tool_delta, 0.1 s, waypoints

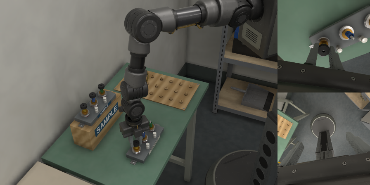R 555 647 1512, 0 100 0, 93 0 37, 110. L -68 1057 944, 0 100 1, 92 0 39, 27. Base. Camera 1125, -3 64 77, 100 5 0

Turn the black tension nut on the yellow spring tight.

R499501500500500500500 L497501499499498560491 B500500500
